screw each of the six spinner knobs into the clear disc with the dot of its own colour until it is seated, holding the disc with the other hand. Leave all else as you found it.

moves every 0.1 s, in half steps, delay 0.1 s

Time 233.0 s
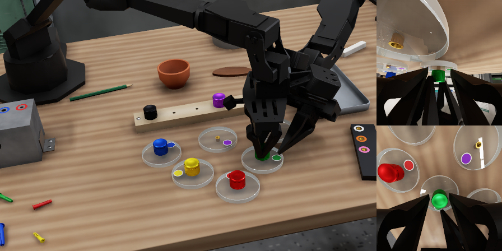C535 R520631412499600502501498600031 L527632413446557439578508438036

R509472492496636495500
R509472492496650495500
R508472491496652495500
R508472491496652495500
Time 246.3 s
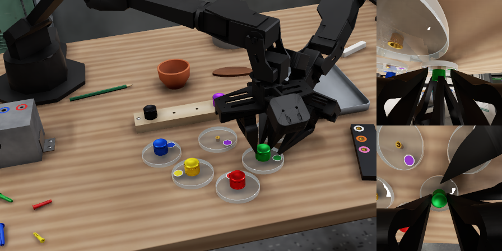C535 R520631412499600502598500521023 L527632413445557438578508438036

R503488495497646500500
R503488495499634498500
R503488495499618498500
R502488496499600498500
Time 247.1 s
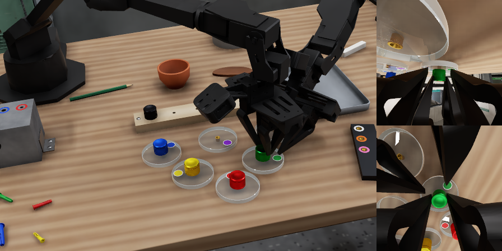C535 R521631412500600502550502414024 L527632413445557438578508438036

R501488494497534497500
R501488494499558498500
R501488494499572498500
R501486494499566498500
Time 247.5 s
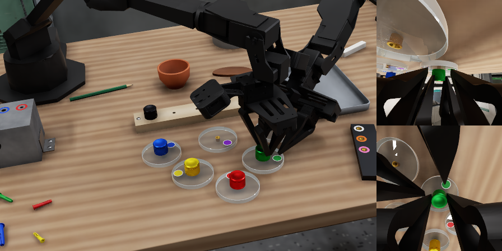C535 R521631412500600502528502404024 L527632413446557438578508438036

R502486493497546497500
R502486493497526497500
hold
hold
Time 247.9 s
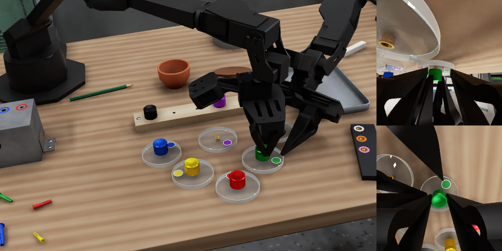C535 R521631412500600502511503401023 L528632412446557438579508439036

R505476493496502495512 L494492505500500500500
R509466492495500494500 L491466495494500505500
L491460492
L491458492
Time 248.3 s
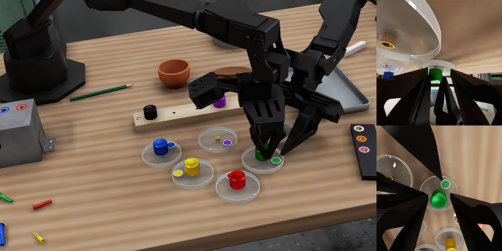C535 R520631412500600502510502401035 L528632412446557438579508439036

R511466494
hold
hold
hold
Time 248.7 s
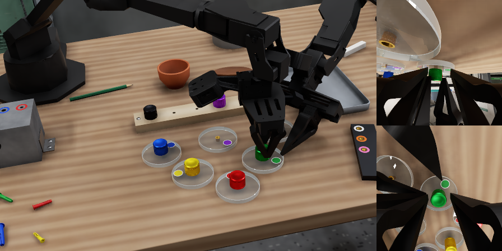C535 R521630412500600502510502401035 L528632412446557438579508439036

hold
R509444495494498489504 L495444494492500506500
R507422499494494487500 L495430497492500509500
R495408519500476482500 L495416504
R483402542508456475500 L495406509
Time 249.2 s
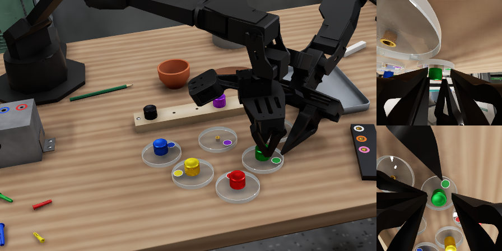C535 R521628413501600502512502401039 L528631412446557438579508439036

R472414567516438472500 L495406519494502505500
R468430583520430468500 L506412521497500503500
R465442596521428465500 L522416518503498500500
R462452601519430464500 L537418514504494499500
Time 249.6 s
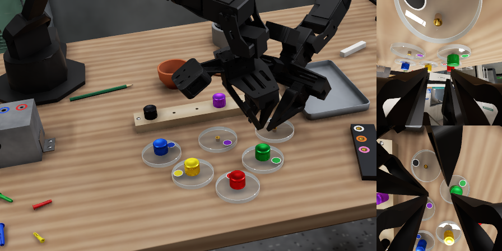C535 R516620424513598516549507413038 L521622423442557442574508434037

R458460604517432460500 L549420506507492496500
R454470602515436462500 L561426496508490494500
R449482596514442463500 L573438482506488492500
R457490592511448466500 L575450472506488492500
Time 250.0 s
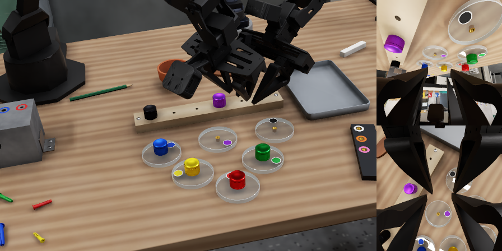C535 R511618438522593530576503435039 L521618432443563448572509431036

R465486580507458468500 L544462497505496493500
R469492569505468475500 L555470476503492495500
R475490549504478483500 L564470452500486497500
hold
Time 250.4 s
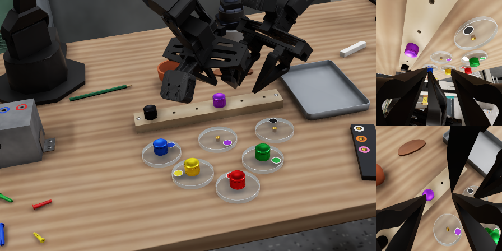C535 R508618447532587538587489451042 L518617441443568454569509428038

R484488521
hold
R486488517 L571468426496482501500
L539464465494492502500
L509460505495500504500
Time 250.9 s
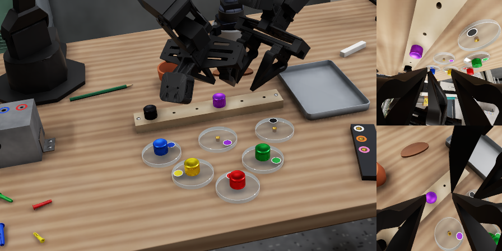C535 R508618449534585539587487453042 L518617442443569455569509428038

L509460521495502504500
L520462518497502503500
L538474490497494500500
L548488461499490498500
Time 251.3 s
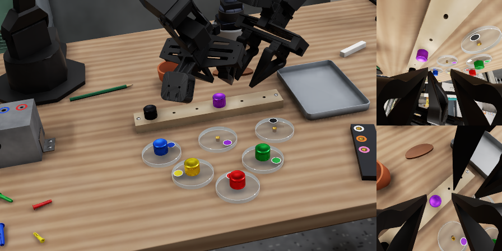C535 R506619451531586541589490455039 L519617446443570456567509427036

L554486433497484500500
L554478417497482503500
L545476422495484504500
L529476435495488504500
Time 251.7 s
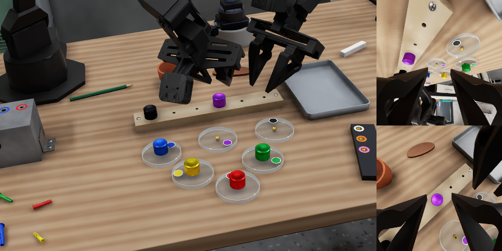C535 R506619451531586541589490455039 L526618440448572454572507431036

L513476456
hold
hold
hold
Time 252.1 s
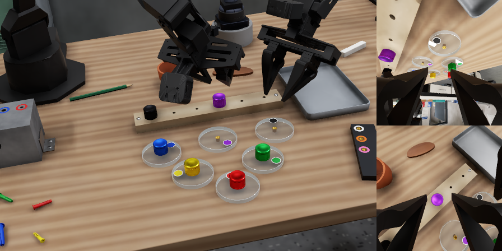C535 R506619451531586541589490455039 L531619433450572451575507434036

R504506499501500502500
R507530499504498507500
R508546501506498511500
R510542500505500509500
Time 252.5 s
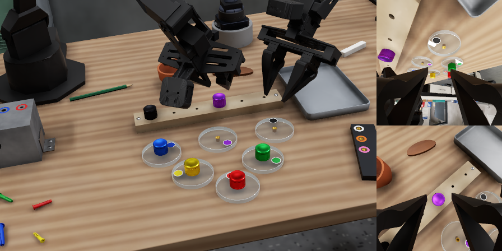C535 R505623451528586543589494455039 L531619433450572451575507434036

R513520500503500503500
R512504498
hold
hold
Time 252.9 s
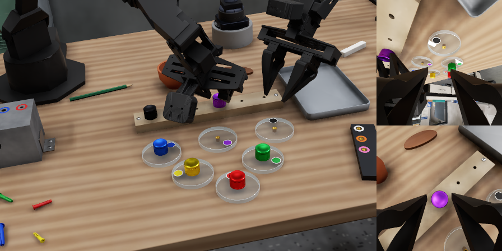C535 R505629452524586546589499455039 L531619433450572451575507434036

R513486497498500494460
hold
hold
hold
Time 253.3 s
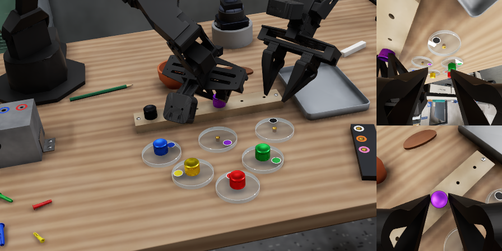C535 R505629452524586546589499455025 L531619433450572451575507434036

hold
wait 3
R506460492494500492500 L470482488491502508500
R499440480491502489500 L444490489489506512500
R487438443492506491500 L418500485484510515500
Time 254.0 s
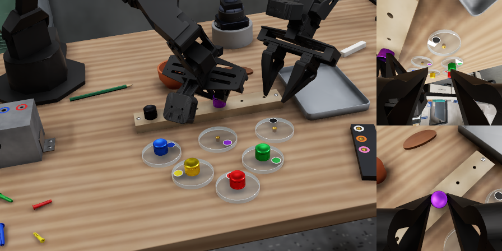C535 R505628452524586545589498455024 L529620432450571450575507434036

R474448402496510493500 L398506486483512517500
R471466366 L394508484481512518500
R478480360497506497500 L400506482482510520500
R502492395497496500500 L416498483484508518500
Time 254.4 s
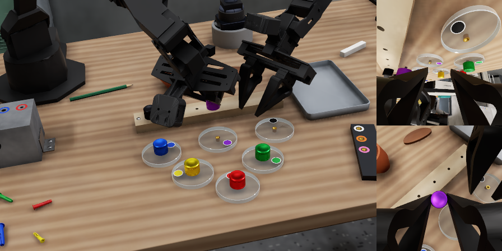C535 R501623439528586544587497452024 L517624431443565449571507430036

R526494437496488498500 L435490486487506516500
R534492472497486497500 L454480491489504512500
L468474493
hold
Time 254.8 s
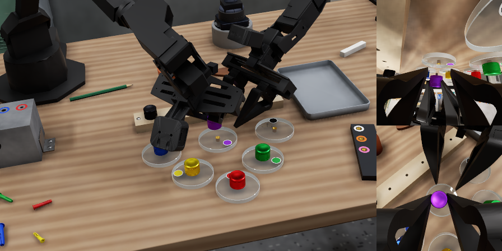C535 R503625429524586545589498455024 L509628429439560448569508428036

hold
R509494498 L485476494
R506504501497500497500 L488486492497500505500
R506512501 L490498490497500503500
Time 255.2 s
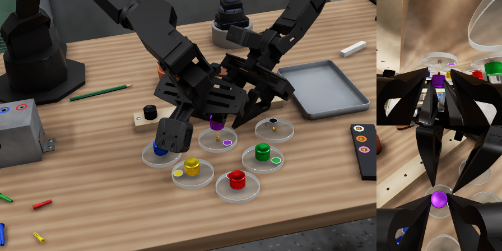C535 R503625429524586546590498456024 L509628429439559448569507428036

R503514503 L491504492498500501500
R504508502 L492504494498500501500
L493500495500500503500
L495500497
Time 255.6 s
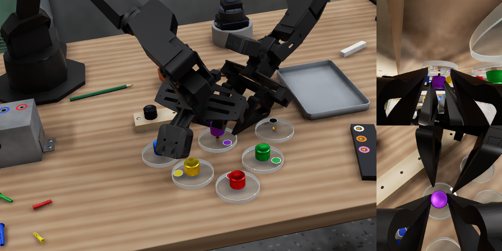C535 R503629429524586545590498455024 L509632429439560448569507428036

L496500498500500500500
L497500500500500500500
hold
hold
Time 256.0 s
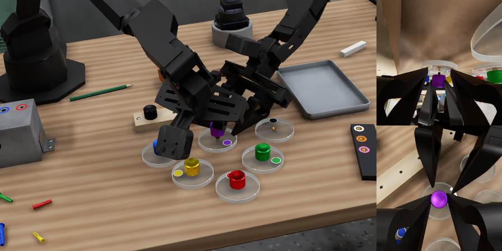C535 R503629429524586545590498455024 L509632429439560448569508428036

R503494497
R502496496 L500500503
R501500494500502497500
R499502496
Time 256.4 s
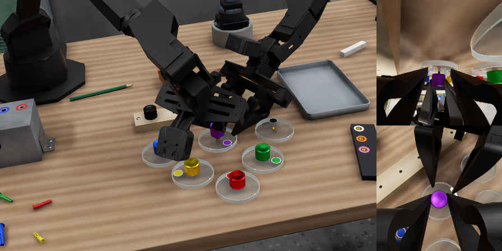C535 R503630429524586545590498456024 L509632429439560448569508428036

hold
hold
R502484493496530498500
R504474492495560497500
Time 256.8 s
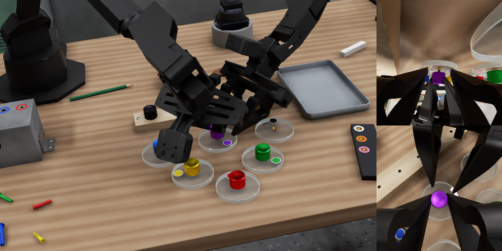C535 R503630429525585546589498455024 L509632429439560448569508428036

R506474495496586498500
R509474498496594495500
R509476498496596495500
R507476496496596495500 L500500503
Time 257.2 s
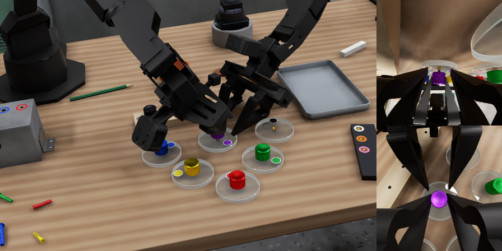C535 R503630428542586528556500417024 L509632429439560448569508428036

R506478498497596497500
R505478496496596498500
R505480496495596497500
R503480495495596497500
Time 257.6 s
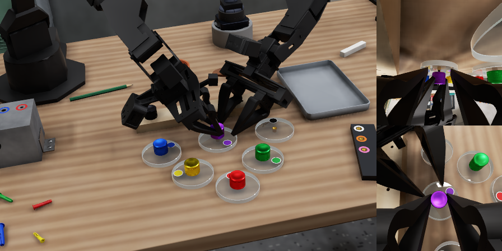C535 R503630428549587507512501401024 L509632429439560448569508428036

R503478495493594498500
R503476495493588498500
R503474495492560496500
R505474496491530495500
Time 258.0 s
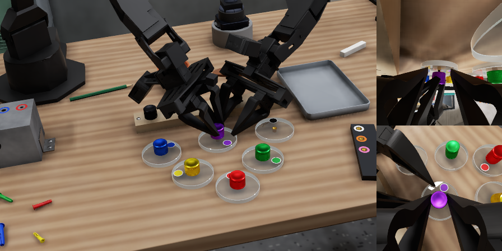C535 R503631428543588479455501411024 L509632429439560448569508428036

hold
hold
R507472496495500494511
hold
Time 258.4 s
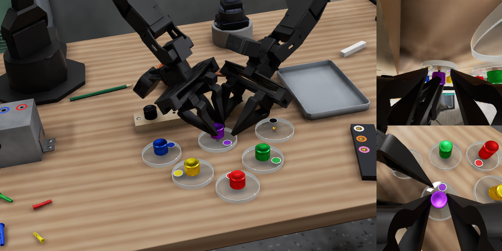C535 R503631428542587476451499413025 L509632429439560448569508428036

hold
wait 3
R508478494502460509500
R509480492505420522500
R508480488507390533500
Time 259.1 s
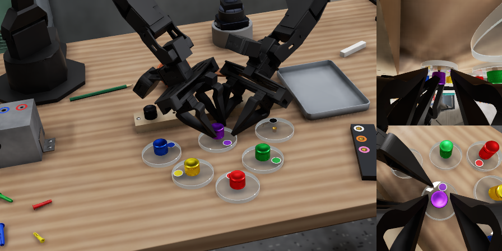C535 R503631429541589480462497408035 L509632429439560448569508428036

R506482485506382539500
R508480494499378540500
R510480500490374542500
R510480500479374541500
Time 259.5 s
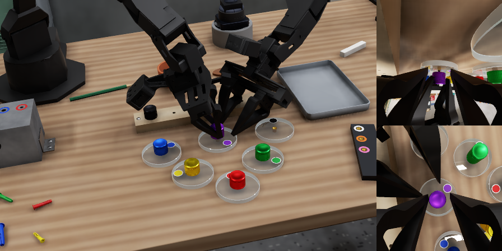C535 R502631428527596504519498402035 L509632429439560448569508428036

R514480501472372536500
R514480501474372522500
R513480497482372510500
R509482492490374500500
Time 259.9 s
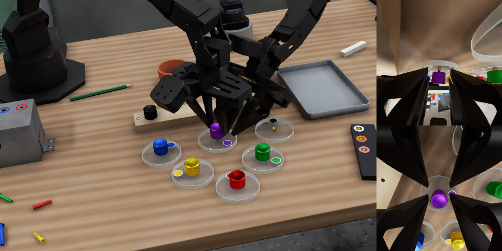C535 R503630429503600504579500439035 L509632429439560448569508428036

R510482490495376497500
R509482492496376495500
R509482492495376494500
R509482492495376494500
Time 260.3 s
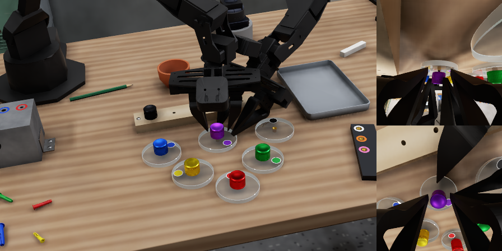C535 R503630429499600502600501506035 L509632429439560448569508428036

R511482494496376493500
R511484494498376494500
R509484495498376494500
R509484495496376495500
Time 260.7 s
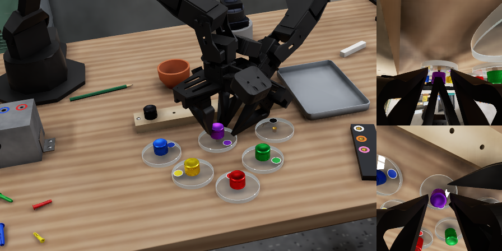C535 R503630428499600502572499570035 L509632429439560448569508428036

R511482494498384494500
R511482494496416495500
R511482494496454495500
hold
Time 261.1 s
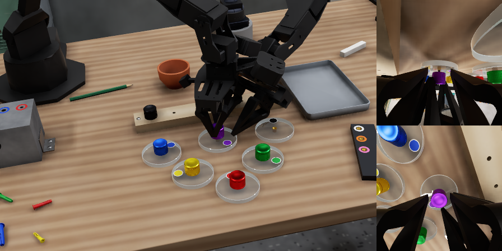C535 R502630428499600502514498599035 L509632429439560448569508428036

hold
R511482494496546495465
R508480494496594495500
R508480494497634497500
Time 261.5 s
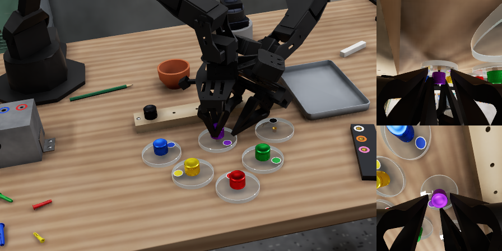C535 R502630428499600502520498598028 L509632429439560448569508428036

R508480494497646497500
R508480494497648497500
R508480494497648497500
R508480494497648497500
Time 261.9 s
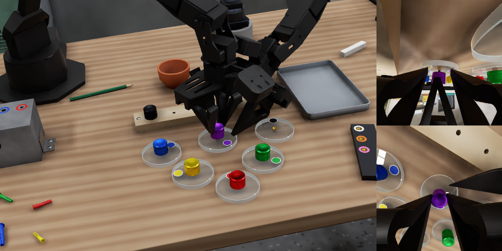C535 R502630428499600502579500561023 L509632429439560448569508428036

R508480494497650497500
R508480494497650497500
R508480494497650497500
R509480495497648497500
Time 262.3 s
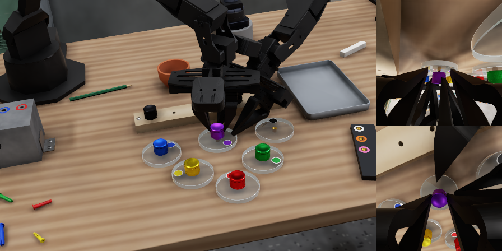C535 R502630428499600502598502480023 L509632429439560448569508428036

R509480495497648497500
R509480495497648497500
R509480495496650495500
R509480495496650495500
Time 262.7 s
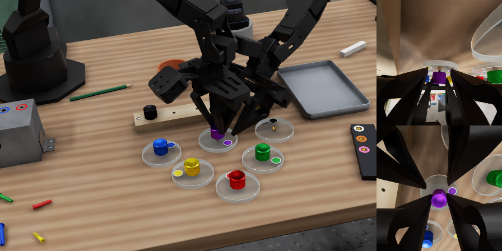C535 R502630428499600502550502413023 L509632429439559448569508428036

R509480495496642495500
R507480496497600497500
R506480498497554497500
hold
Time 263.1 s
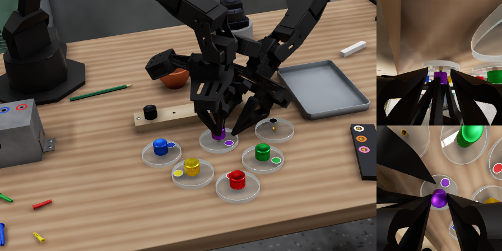C535 R503630428499600502469502405023 L509632429439560448569508428036

hold
R505480496498456494510
R505480496498406494508
R505478496496368493500
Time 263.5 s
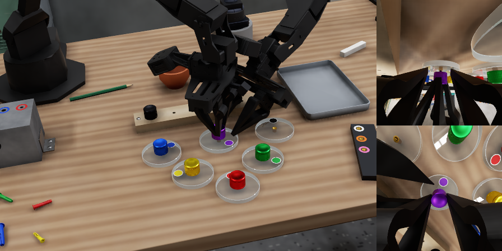C535 R503630428499600502477502403031 L509632429439560448569508428036

R505478496496356493500
R506478495496354493500
R506478495495354494500
R505478493495352494500
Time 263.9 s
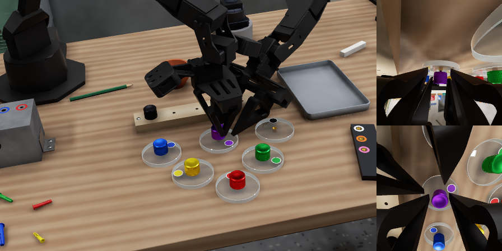C535 R503630428500600502546502411031 L509632429439560448569508428036

R505478493495352494500
R506478495495352494500
R506478495495352494500
R506478495495352494500
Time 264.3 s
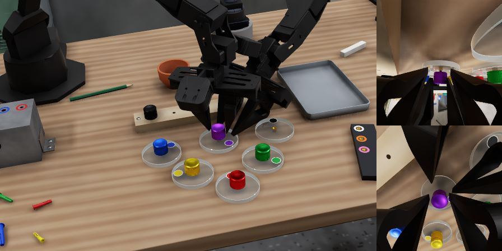C535 R503630428500600502597501477031 L509632429439560448569508428036

R506478495495352494500
R506478495495352494500
R506478498496352495500
R506478498496352495500
